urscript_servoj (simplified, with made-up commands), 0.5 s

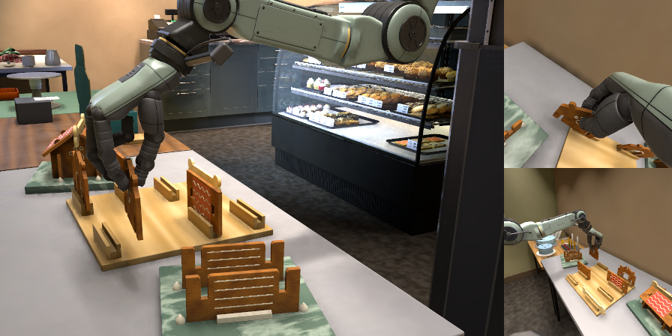R joints 3 17 85 -3 -65 5, 704 -20 150, 1 0 -100, 99 -13 1, 3, tips 20 44 148, 31 66 150, 9 66 150, -14 50 71. Torso joints 822. Camera 898 668 371, -48 -83 -29, -87 49 1
servoj([0.0487, 0.3032, 1.4907, -0.0512, -1.1414, 0.0824])
rq_move(249)
set_thumb([0.020, 0.044, 0.148])
set_index([0.031, 0.066, 0.150])
set_middle([0.009, 0.066, 0.150])
set_ring([-0.014, 0.050, 0.071])
set_torso([0.822])

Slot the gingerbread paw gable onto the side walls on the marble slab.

servoj([-0.2305, 0.2776, 1.6127, -0.3037, -1.3197, 0.4977])
rq_move(255)
set_thumb([0.020, 0.051, 0.146])
set_index([0.030, 0.061, 0.148])
set_middle([0.008, 0.061, 0.148])
set_ring([-0.014, 0.051, 0.068])
